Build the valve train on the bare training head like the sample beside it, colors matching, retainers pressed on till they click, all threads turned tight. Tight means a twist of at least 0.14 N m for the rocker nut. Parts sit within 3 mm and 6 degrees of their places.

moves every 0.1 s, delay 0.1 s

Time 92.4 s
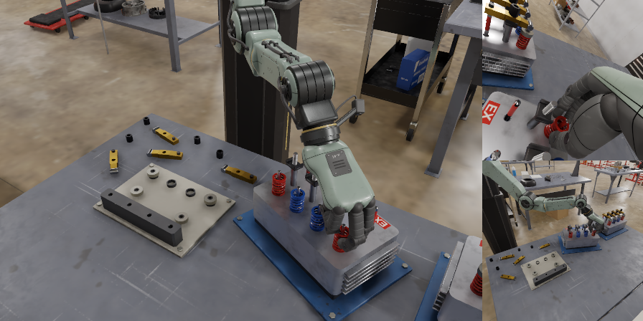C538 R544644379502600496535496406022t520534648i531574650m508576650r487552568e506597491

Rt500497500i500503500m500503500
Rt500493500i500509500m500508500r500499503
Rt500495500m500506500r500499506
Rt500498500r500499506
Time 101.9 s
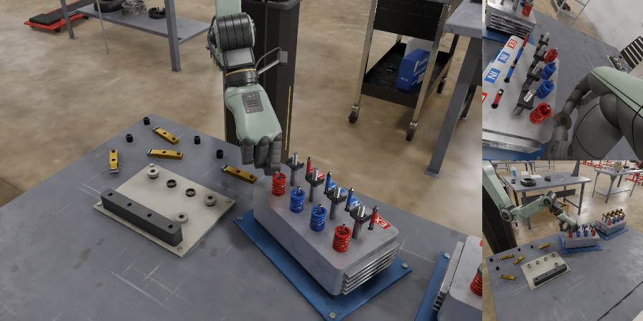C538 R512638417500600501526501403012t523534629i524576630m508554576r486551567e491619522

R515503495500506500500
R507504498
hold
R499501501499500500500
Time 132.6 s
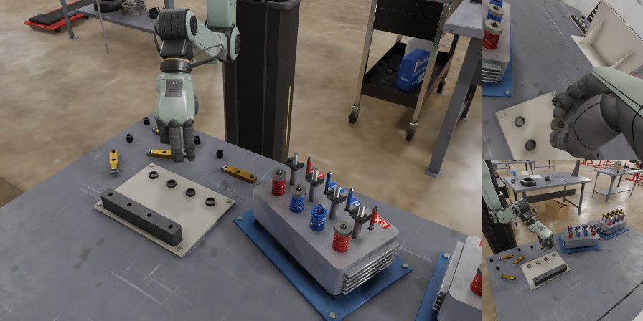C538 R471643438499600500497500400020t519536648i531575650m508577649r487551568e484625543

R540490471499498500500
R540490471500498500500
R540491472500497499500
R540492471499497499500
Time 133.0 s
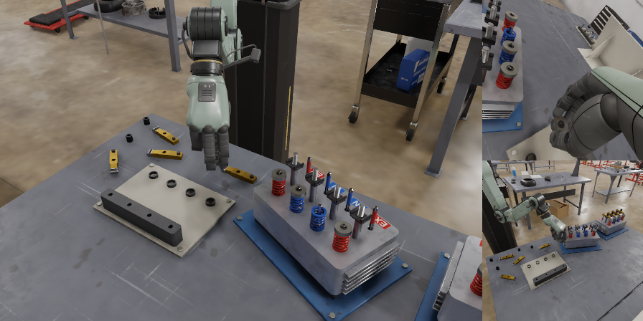C538 R489638425499600500500500400020t519536648i531575650m508577649r487551567e488622531

R540492471499498500500
R540492471499498500500
R541493471499498499500
R540494471499498499500
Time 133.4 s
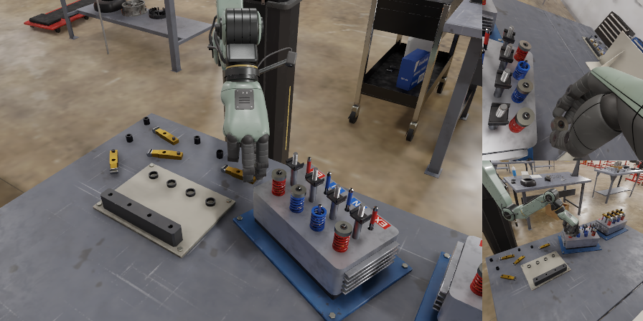C538 R507635412499600500504500400020t519536648i531575650m508577649r487551567e493617518

R540495471499497500500
R539496472500497500500
R537498473
R531501478499499499500
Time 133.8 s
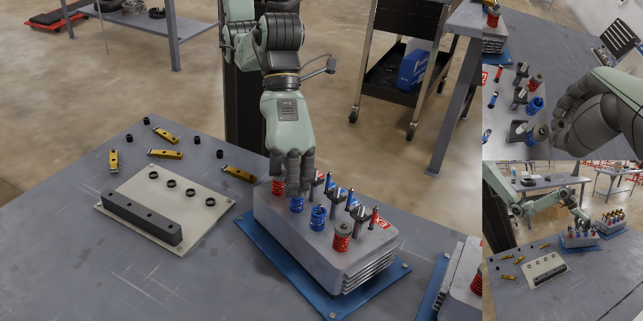C538 R525633399499600500508500400020t519536648i531575650m508577649r487552567e501609506

R521505485
R510506492499499500500
hold
hold
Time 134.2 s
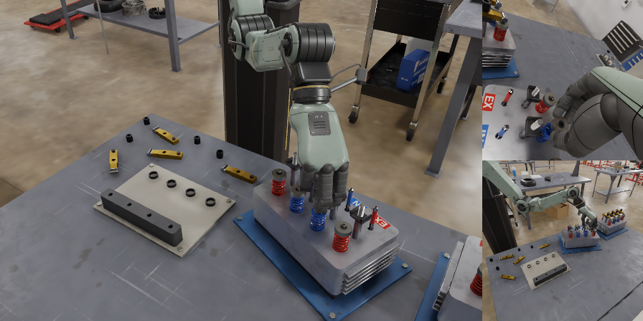C538 R535634392499600500509500400020t519536648i531575650m508577649r487552567e506604500

R499500500499500499500
hold
hold
R499501501
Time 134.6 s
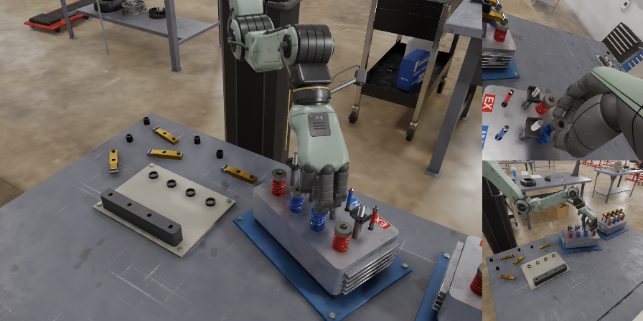C538 R535635391500600499509499400020t519536648i531575650m508577649r487552567e506605500

R499503501
R500504500500500501500
R500504500
R500504500
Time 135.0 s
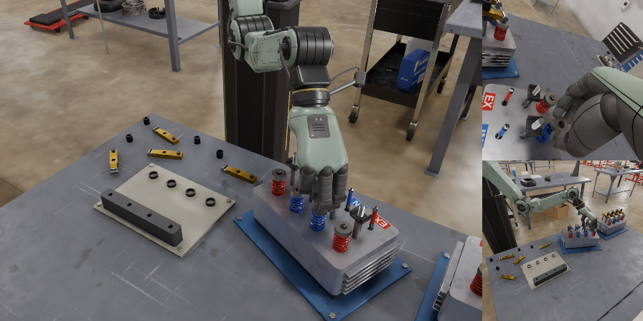C538 R535636392499600499509499400020t519536648i531575650m508577649r487552567e506605500

R500505501
R500505501
R500505500
R499504500
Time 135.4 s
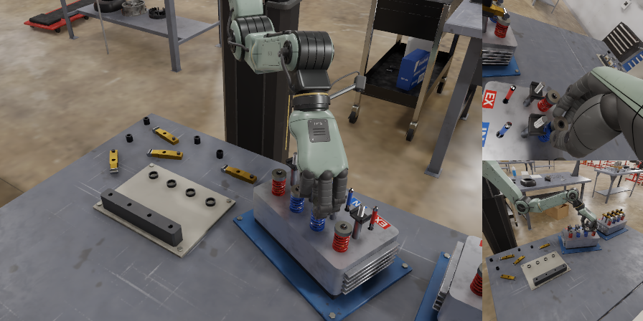C538 R535638392499600499509499400020t519536648i531575650m508577649r487552567e506605501

R499505500
R500505500
R500504500
R500503500
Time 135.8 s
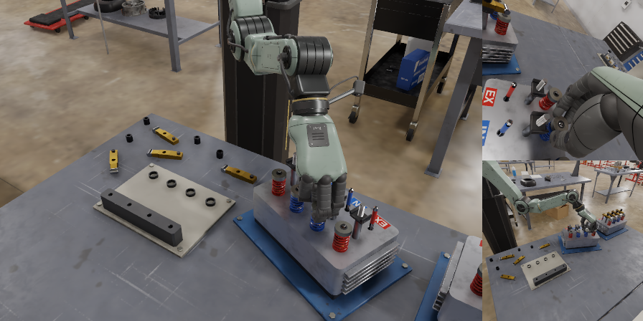C538 R535640392499600499509499400020t519536648i531575650m508577649r487552567e506606501

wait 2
Rt501509498i499495499m500496499
Rt500503500i500498500m500499500
Rt500499500i500501500m500501500
hold
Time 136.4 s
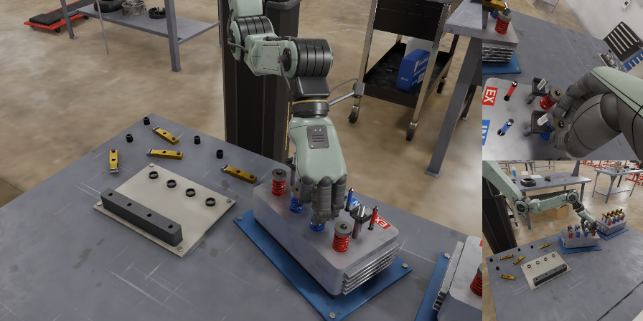C538 R535641391499600499509499400022t519535649i531575650m508577650r487552567e506606502

Rt500499500i500501500m500501500
Ri500501500m500501500
Rt500497500i500503500m500503500
Rt500495500i500507500m500506500r500499503
Rm500505500r500499506
Rm500502500r500499507
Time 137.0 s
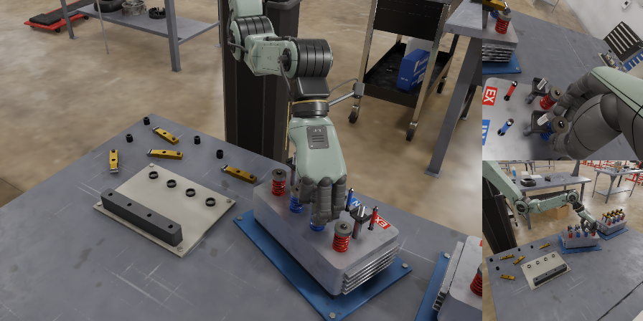C538 R535641391499600499509499400032t519531649i531580650m508582650r487551569e506606502

Rt501499500r500499507
Rt501500500r500499506
R500499501r500498505
R500493501499500499500r500499503
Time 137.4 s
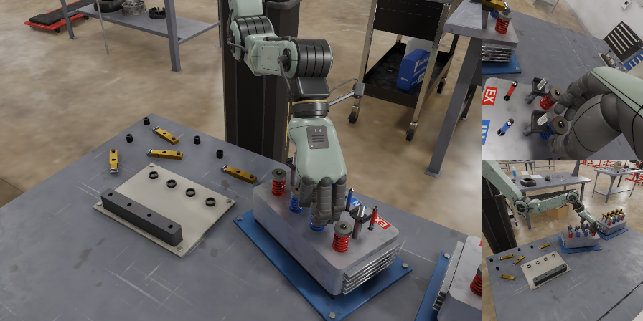C538 R535641392499600499509499400035t519529649i531583650m508583649r487549578e506606502

R499487501498500498500
R498484501497500497500
R499485501496500497500
R500491500498500498500
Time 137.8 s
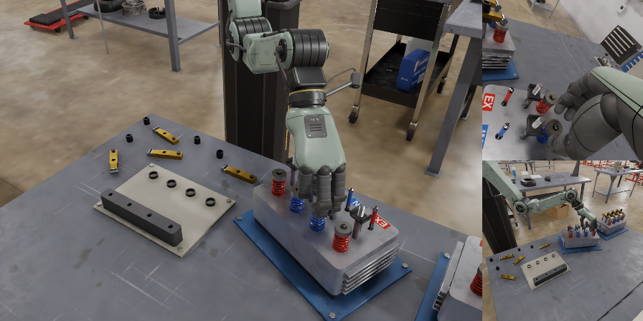C538 R535635392502600495509495401035t519529649i531583650m508583649r487548580e505607503

hold
R500500500
hold
Rt500502500i500497500m500499500
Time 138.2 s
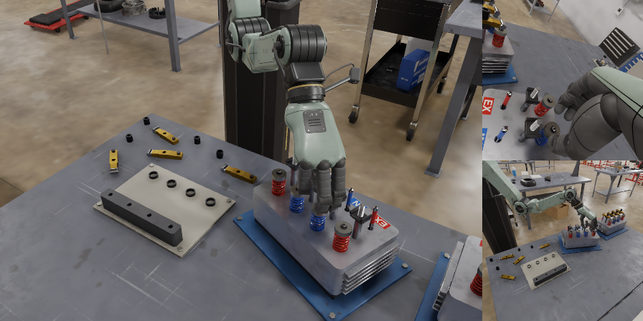C538 R535634392504600495509494401035t519529649i531583650m508583649r487548580e504607503

Rt500506500i500494500m500496500
Ri500494500
Rt500505500i500494500m500496501
Rt500504500i500494500m500496501
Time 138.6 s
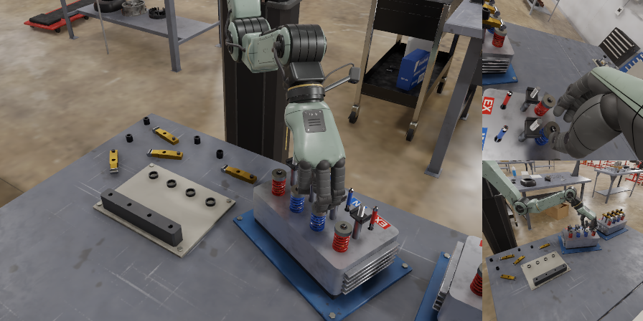C538 R535634392504600495509494401025t520534649i531577650m508579650r487548580e504607503

Rt500504500i500494500m500495500
Rt500504500i499493500m500494500
Rt500505500m500494500
Rt500505500m500495500
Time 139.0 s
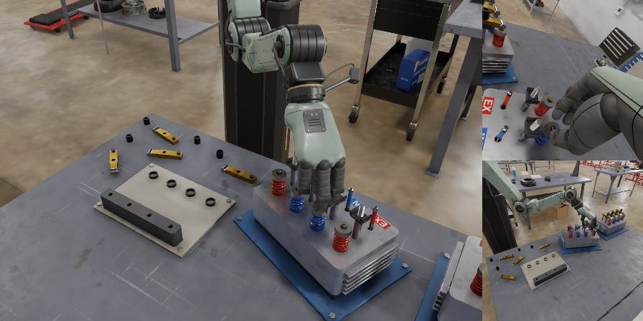C538 R535634392504600495509494401014t520539649i531570651m508573650r487548580e504607503

Rt500505500m500495500
Rt500504499i500497499m500497499
Rt501510497i499494498m500494498r500500497
Rt500501500i501500500m500499500r500500501
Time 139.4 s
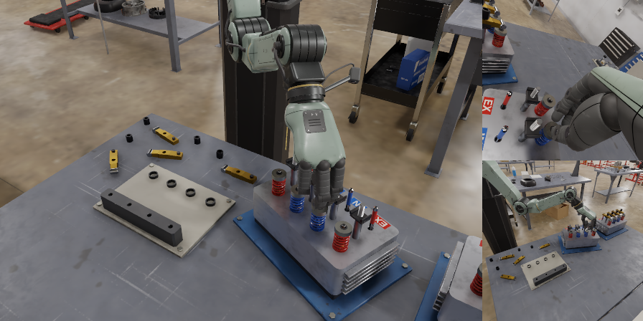C538 R535634392504600495509494401004t520545648i530567650m508568650r487548580e504607503

Rr500500501
R500501500i501503501
R500505500
R500510500499500499500
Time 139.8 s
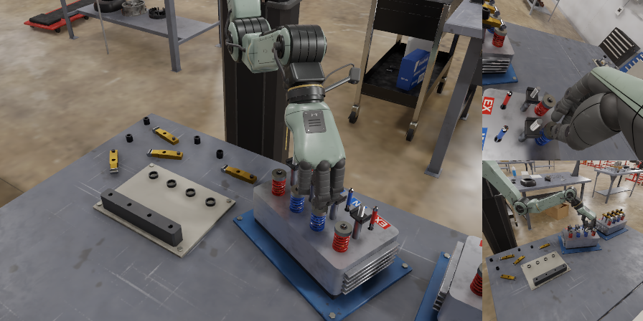C538 R535634392504600495509494401003t520545649i531567650m508567650r487549580e504607503

R500512500
R500512500500500500500
R500512500
R499516501m500502501
